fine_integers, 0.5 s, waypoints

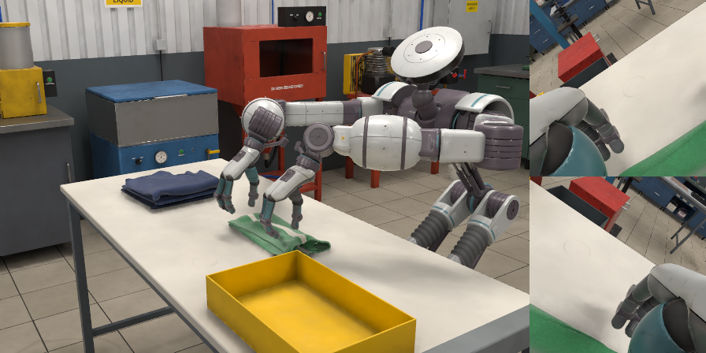R 908 -40 83, -6 0 -100, 100 -3 -6, 50, tips 22 23 153, 30 94 154, 6 94 154. L 908 181 82, -6 0 -100, -100 3 6, 49, tips 21 -24 153, 30 -93 154, 6 -94 154. Base. Camera 1756 1369 658, -53 -80 -29, -83 56 -1
90789,-3993,8336,-22238,-21575,698,5039,2156,2300,15304,3003,9364,15426,606,9393,15447,90848,18055,8212,21516,-22237,-648,4911,2135,-2353,15310,2982,-9251,15439,604,-9357,15412,0,0,0

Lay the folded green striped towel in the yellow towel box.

91183,-5071,4215,-21924,-21275,1162,4736,2162,2431,15306,3003,9164,15426,606,9193,15447,91551,18071,4065,21213,-21921,-1185,4824,2139,-2376,15381,2981,-9241,15510,603,-9297,15437,-5,-1,1
